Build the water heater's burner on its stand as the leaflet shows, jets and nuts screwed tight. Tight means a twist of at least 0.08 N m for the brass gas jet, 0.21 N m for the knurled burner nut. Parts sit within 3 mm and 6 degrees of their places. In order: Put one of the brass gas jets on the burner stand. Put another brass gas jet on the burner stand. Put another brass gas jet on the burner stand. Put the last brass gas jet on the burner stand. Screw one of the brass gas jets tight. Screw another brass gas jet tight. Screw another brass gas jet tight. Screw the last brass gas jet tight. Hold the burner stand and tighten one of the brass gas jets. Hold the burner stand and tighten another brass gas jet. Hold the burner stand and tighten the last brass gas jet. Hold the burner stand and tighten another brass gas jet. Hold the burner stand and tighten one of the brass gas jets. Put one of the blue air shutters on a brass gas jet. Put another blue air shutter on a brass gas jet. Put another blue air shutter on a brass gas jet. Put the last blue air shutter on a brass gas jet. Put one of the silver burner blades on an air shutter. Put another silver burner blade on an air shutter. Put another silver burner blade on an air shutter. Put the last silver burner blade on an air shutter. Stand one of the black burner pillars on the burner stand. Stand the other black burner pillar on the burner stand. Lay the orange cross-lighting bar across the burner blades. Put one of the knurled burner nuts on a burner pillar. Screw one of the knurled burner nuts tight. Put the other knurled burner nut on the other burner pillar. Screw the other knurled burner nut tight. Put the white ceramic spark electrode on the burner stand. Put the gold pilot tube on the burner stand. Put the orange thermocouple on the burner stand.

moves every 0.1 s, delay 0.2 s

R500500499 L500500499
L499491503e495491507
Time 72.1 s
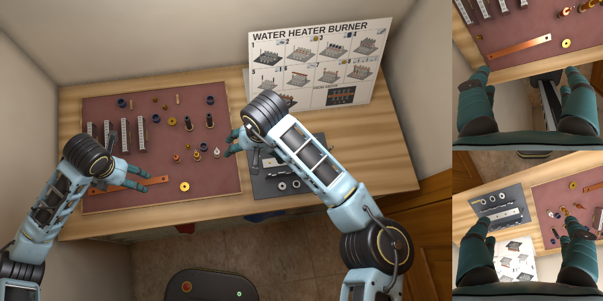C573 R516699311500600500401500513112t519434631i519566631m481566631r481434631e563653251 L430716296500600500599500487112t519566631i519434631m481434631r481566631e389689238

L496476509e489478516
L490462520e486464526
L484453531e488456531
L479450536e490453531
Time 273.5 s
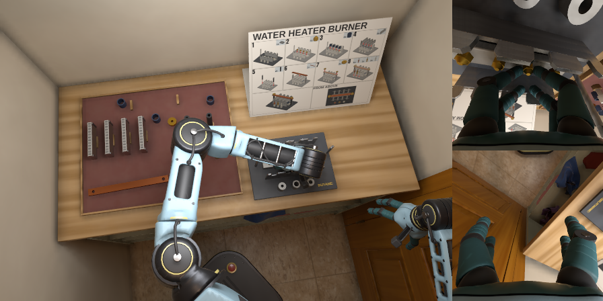C573 R615737270500600500432500573112t519434631i519566631m481566631r481434631e613692194 L544757326486592538407500464014t519516631i519486631m481490631r481509632e478691313

Lt500494498i500510496m500508496r500491496
Lt500482492i500526485m500524485r500476484
Lt500473485i500538472m500536471r500463470
Lt500471483i500540468m500538467r500462465
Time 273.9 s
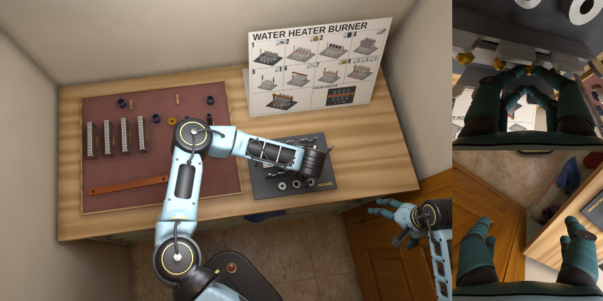C573 R615737270500600500432500573112t519434631i519566631m481566631r481434631e613692194 L544757326486592537407500463011t519516631i519488631m481493631r481505631e478691313

L498503499500502501500t500472484i500540469m500538468r500462466
L499503499500507501500
L499503499500513501500
L500503499500518501500
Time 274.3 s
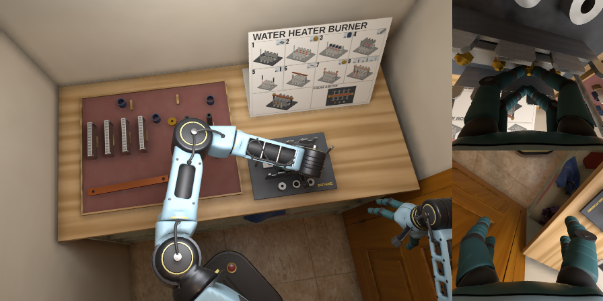C573 R615736270500600500431500573112t519434631i519566631m481566631r481434631e613692194 L544757326486592538406500465008t519514630i519490630m481494630r481504630e478691313

L500503499500520501500
L500503499500521501500
L500503499500521501500
L500503499500521500500e487494501
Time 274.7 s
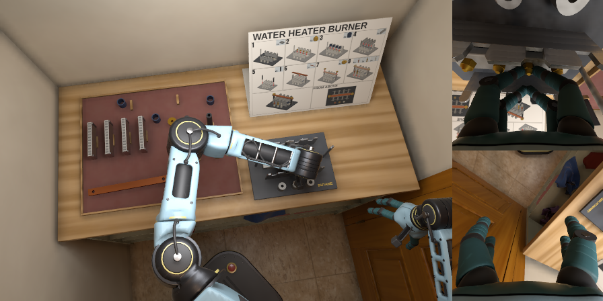C573 R615736270500600500431500573112t519434631i519566631m481566631r481434631e613692194 L545757326493591540401500484008t520514630i519489630m481494630r481504630e475691313

L500503499500520501500t499479489i500532479m500530478r500469477
L500503499500515501500t500493497i500512495m500511494r500488494
L499503499500509501500t500501500i500499500m500499500r500501500
Lt500503500i500497500m500497500r500503500
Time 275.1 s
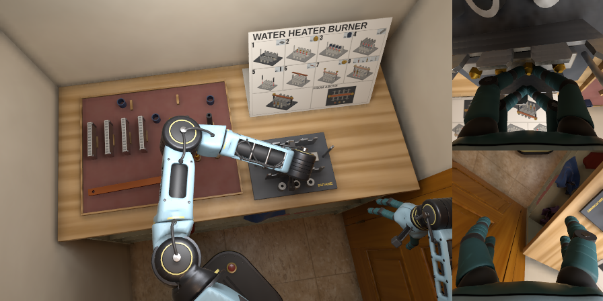C573 R615736270500600500432500573112t519434631i519566631m481566631r481434631e613692194 L546757326502591540400500504009t520514629i519488631m481494630r481504631e471689314

Lt500505500i500496500m500496500r500505500
hold
hold
Li500497501
